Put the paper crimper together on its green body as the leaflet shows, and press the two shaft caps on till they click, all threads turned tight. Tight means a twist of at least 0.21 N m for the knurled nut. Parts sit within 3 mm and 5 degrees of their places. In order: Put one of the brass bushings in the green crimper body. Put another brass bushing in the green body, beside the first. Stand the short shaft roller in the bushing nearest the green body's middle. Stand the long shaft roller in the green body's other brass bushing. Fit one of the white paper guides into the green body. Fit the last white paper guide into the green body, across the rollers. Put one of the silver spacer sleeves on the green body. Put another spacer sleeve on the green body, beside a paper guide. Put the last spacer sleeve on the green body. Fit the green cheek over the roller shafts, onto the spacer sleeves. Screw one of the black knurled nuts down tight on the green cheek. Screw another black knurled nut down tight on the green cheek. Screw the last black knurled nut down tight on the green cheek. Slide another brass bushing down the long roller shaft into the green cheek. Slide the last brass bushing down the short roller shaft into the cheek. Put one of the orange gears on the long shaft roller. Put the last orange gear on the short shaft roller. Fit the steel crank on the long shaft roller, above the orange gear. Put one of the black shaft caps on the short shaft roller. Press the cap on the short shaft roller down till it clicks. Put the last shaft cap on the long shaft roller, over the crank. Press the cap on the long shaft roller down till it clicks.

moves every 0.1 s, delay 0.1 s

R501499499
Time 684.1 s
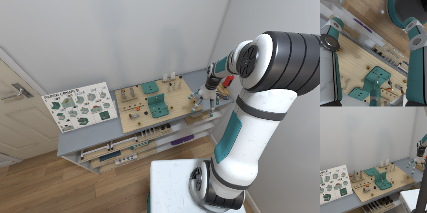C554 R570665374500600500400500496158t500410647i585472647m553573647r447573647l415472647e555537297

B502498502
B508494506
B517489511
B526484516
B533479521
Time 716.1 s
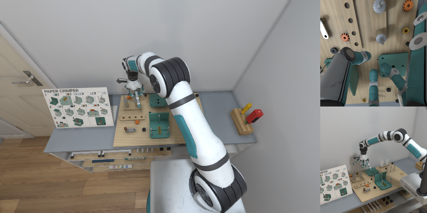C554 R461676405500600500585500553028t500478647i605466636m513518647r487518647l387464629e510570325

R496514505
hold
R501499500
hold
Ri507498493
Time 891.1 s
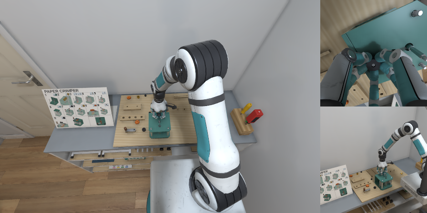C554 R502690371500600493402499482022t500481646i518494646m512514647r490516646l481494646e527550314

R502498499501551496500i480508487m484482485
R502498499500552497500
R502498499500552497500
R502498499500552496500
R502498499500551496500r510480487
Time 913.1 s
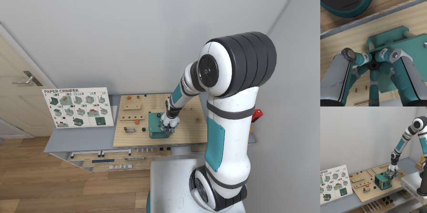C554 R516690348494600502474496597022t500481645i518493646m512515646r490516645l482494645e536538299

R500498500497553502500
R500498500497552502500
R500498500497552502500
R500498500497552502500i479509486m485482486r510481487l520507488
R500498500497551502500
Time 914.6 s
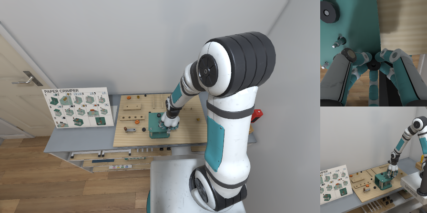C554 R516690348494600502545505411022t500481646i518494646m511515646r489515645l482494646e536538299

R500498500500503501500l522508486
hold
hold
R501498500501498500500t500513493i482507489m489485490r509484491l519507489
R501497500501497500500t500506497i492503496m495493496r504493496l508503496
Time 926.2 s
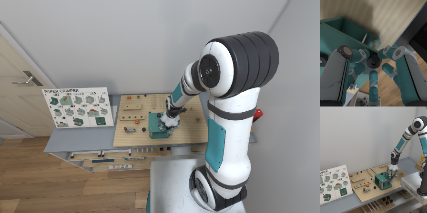C554 R516689348494600502469500405036t500474646i525492647m515521646r485521647l475492647e536538298

hold
R501499499500500500500
hold
hold
R501499499500503500500t500503500i496501500m498498500r502497500l504501500
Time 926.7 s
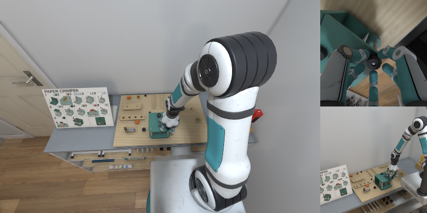C554 R516690348494600502478501402036t500474646i525492647m515521646r485521647l475492647e536538299

R501499499499506500500t500504500i494502500m497496500r503496500l505502500
R501499500499510501500t500504500r503496500l506502500
R501500500499516501500t500505500i494502499m497496500r503496500l506502499
R502500499498530501500t500504500m497496500r503496500
R501499499497545501500t500505501i499501500m500500499r501499500l501500500
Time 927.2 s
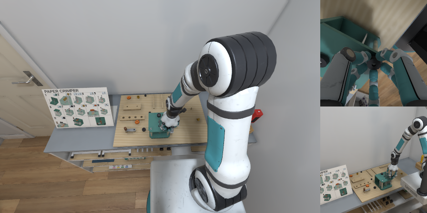C554 R516690348493600502458499409026t500479646i519493647m513517647r488517647l481494647e536538299

R501499499497551501500t500504497i491504495m495493495r506492495l510502495
R501500499497552501500t500510493i482507489m489486489r511485489l519505489
R501500499496552501500t500515490i476509484m485481486r514480485l524507485
R501499499496551501500
R501498499497551501500t500514492
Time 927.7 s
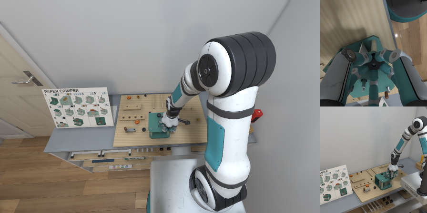C554 R517690348493600502402494481022t500481645i518493646m512515646r489515646l483495646e536538299

R501498499497552501500
R501498499496552502500i477510485
R501498499496552502500m485482486
R501498499496553501500
R500498499496553501500
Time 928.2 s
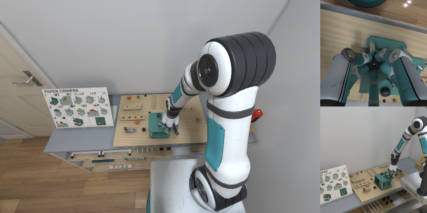C554 R517690348494600502429494570022t500482645i518493646m513515646r490515646l483495646e536538299

R500498499497552502500
R500498499497552502500
R500498499496553502500
R500498499496554502500
R500498500497554502500
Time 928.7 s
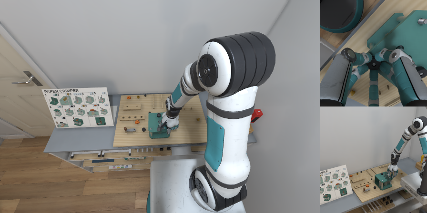C554 R517690348494600502519500598022t500481645i518493647m513515646r490515646l483495646e536538299

R500498500497553502500i476511484r512481487l522506487
R500498500497552502500
R501498500497552502500
R501498500497553502500
R501498500497554502500
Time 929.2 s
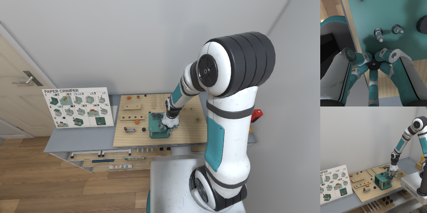C554 R517690348494600502592505538022t500481646i518493647m512515646r489515645l483494646e536538299

R501498500497554502500i476512483m485484487r512483487
R501498500497554502500
R501498500497554502500
R501498500497554502500
R501498499497554502500
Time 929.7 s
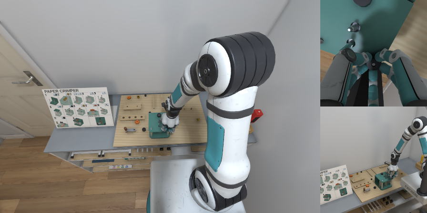C554 R517690348494600502581506442022t500481646i518494647m511515645r488514645l482494646e536538300

R501498499497547501500
R501498499498527501500i477510484m487483488r514483487l523508485
hold
Rt500512494i481508488m490487492r512487491l519508489
Rt500510495i483507490m491489494r511489493l516507491
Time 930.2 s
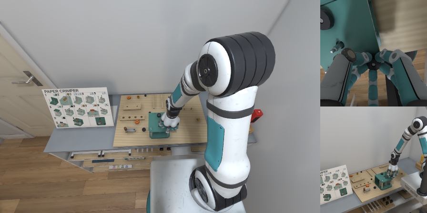C554 R516690348493600502540504408022t500481646i518494646m511516645r488515646l482494647e536538300

Rt500506497i489505494m494493496r507493496l511505494
Rt500501499i497501499m498498499r502498499l503501499
R501498499501497500500t500499500i500500499m500500499r500499500l500499500
R501495499501493500500i500500499r500500499
R501492499501484500500t500500499i500500499m500500499r500500499l500500499
R501491499502467499500t500499500i500500499m500500499r500500499l499500499
R501492499504453499500t500496500i504499500m502503500r498503500l496499500
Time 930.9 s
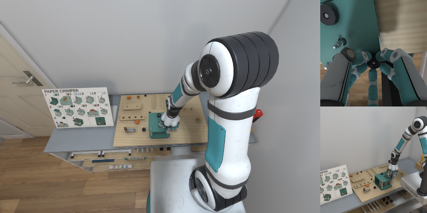C554 R516688348493600502551505414025t500480646i519493646m512517645r487516646l481493647e537538298

R501495499504448499500t500495500i506498500m503504501r498505500l494499500
R501497499503448499500t500496500
R501498499503448499500t500498501m502502501r499503501
R501499499503448499500t500499501r499502501
R501499499504448499500m501501501
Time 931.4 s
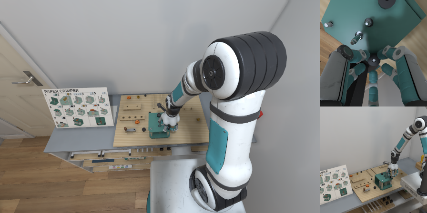C554 R516686348494600502600506499035t500474646i525492646m515520646r485520646l476492647e537537296

R501499500504449500500
R501499499503449500500
R501499499503448499500
R501499499504448499500
R501499499504448499500
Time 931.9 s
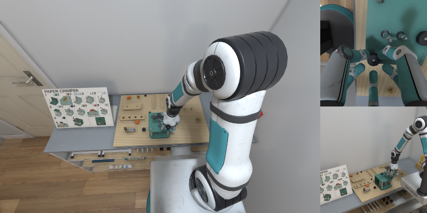C554 R516686348493600502565503576036t500474647i525492646m515521647r484521647l475492647e537537296

R501499499503448499500
R501499499503448499500
R501500500504449499500
R501500500504449499500
R501499499504448499500
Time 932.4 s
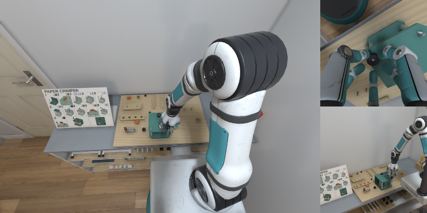C554 R516686348493600502474496597036t500474647i525492646m515521647r484521647l475492647e537537296

R501499499503448499500
R501499499503448499500
R501499499504448499500
R501499499504448499500
R501499499504449499500
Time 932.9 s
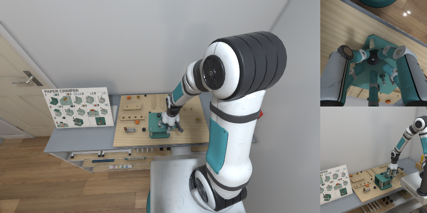C554 R516686348493600502406493533036t500474647i525492646m515521647r484521647l475492647e537537296

R501500499504449499500
R501501499503448499500
R501503499503448499500
R501505499504448499500
R501507499504448499500
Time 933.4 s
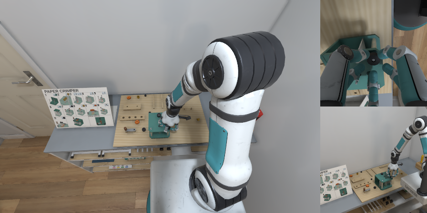C554 R516687348493600502419496441036t500474647i525492646m515521647r484521647l475492647e537537297

R501507499504449499500
R501504500503464500500
R501501499501485500500
R502499499500497500500
hold
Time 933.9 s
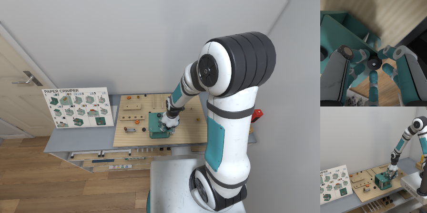C554 R516690348493600502478500403036t500474647i525492646m515521647r484521647l475492647e536538299

R501499499
hold
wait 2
R501500499
hold
R501500499
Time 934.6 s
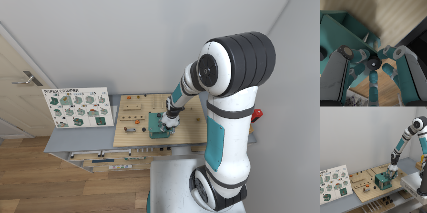C554 R516690348493600502478500402036t500474647i525492646m515521647r484521647l475492647e536538299

hold
hold
R501499499500503500500t500503500i499501501m498498500r502498500l502501500
R501499499500506500500t500505500i496502501m497496500r503496500l505502500
R501499499499510500500t500505500i495502500m497495500r503496500
R501499499499515500500t500505500i494502500m497495500r503496500l505502500
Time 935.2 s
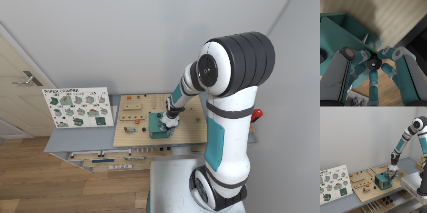C554 R516690348493600502472500404030t500477647i523493647m514519647r486519647l478493647e536538300

R501499499498529501500t500505500i494502500m497496500r503496500l505501500
R501499499497543501500t500503498i496501497m497496497r503496497l505501497
R501500499497551501500t500509494i487504492m491489491r508489492l513504492
R501500499497553501500t500515491i480507487m486482486r513482487l521506487
R501499499497554501500t500516491i479507487m485482486r513482487l521506487
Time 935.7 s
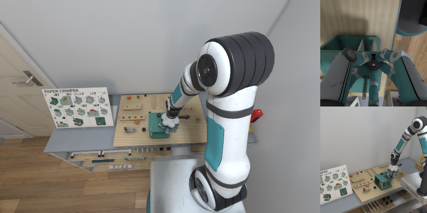C554 R516690348494600502417496445023t500481646i518494646m512515646r489516646l482494646e536538300

R501498499496554501500r513482487
R501498499496554502500i480507487m485482486
R501498499497554502500
R501498499497553501500
R501498499496552501500
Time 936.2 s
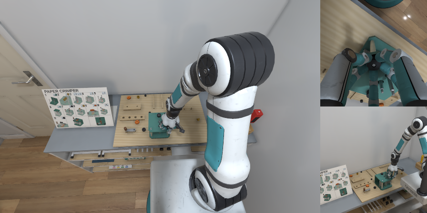C554 R517691348494600503409493541022t500482646i518494646m512515646r489516646l482495645e536538300

R501498499496552502500
R501498499497551502500
R500498499497551502500i480508487m484482485l520505488
R500498499496553502500
R501498499496554502500
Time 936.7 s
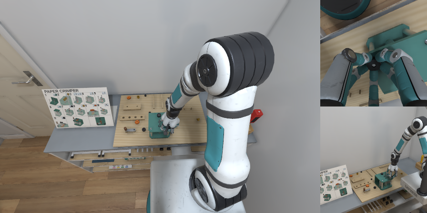C554 R516691347494600502492497600022t500482646i518494646m512515646r489515645l483495645e536539300

R501498499496553502500
R501498499497552502500
R501498499497551501500
R500498499497551502500m483483485r512483488l519505489
R501498499497552502500
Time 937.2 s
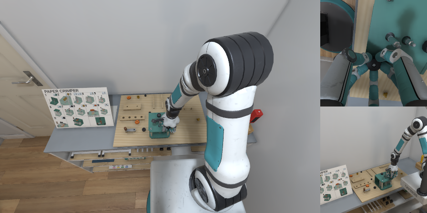C554 R517691347494600502577503563022t500481646i518494646m512515646r489515645l483495645e536539300

R501498500497553502500
R501498500497553502500t500513493i482509489m485486489r509486491l516504492
R501498500497553502500t500511494i485508491m486488491r507487493l514502493
R501498500497552502500t500514492i482510488m484486488r509484490l518503490
R501498500497553502500t500516491i480512486m482484486r510482489l520503488
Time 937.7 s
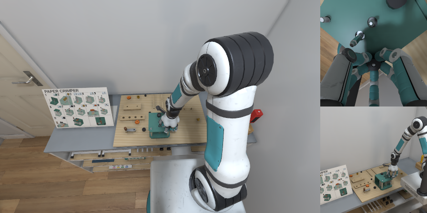C554 R517691348494600502598507480022t500481646i518492646m513514646r491516645l482496645e536539300

R501498499497554501500r508481488l521501488
R501498499496555501500i482514487m480487487r506479489l523496488
R501498499497550501500m478489487r504478489l523493488
R501498499498530501500t501516491i483517487m477490487r502477489l523491488
R500498499500511501500i485519487m476492487r500476488l525489487
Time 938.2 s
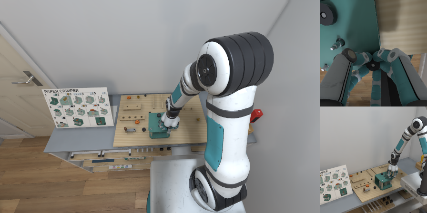C554 R517691348494600502544505410021t500481646i515489645m515510645r495519645l480499645e536539300

R500498498500503500500t501515491i487520488m475493487r499474488
Rt501515491i487521488m474494487r498473488
Rt501515491r497472487l525492486
R501499499500500500500t501515492i488521488l525499486
Rt501514491i488511490r499471485l517514488
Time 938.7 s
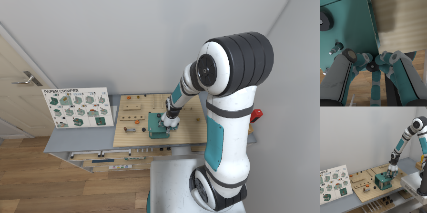C554 R517691348494600502540504408020t500483645i514500643m510512645r491520646l491482642e536539300

Rt501514491i487497493m485490489r502471485l509521492
Rt501515490i490491496m490487490l509524491
Rt501512493i492495497m493489493r504476488l508519494
Rt500504498i497499499m497496497r502491496l504506498
Rt500499501i501502500m499500500r500499500l501499500
Rt500499500m500501500r499500500l500499500
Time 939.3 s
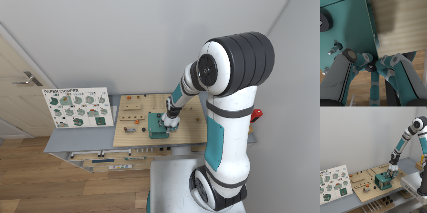C554 R517690348494600502540504408022t500482645i511505641m506516645r490520647l488483643e536539300

Rt500499500i501501500l499500500
Rt500499499i501500499m499500499r498499499
Rt500497499i502499499m500501498r497500499l498500499
Rt500495500i507494502m503503499r495501499l495502500
Rt500494501i511490505m507504501r494501500l493504502
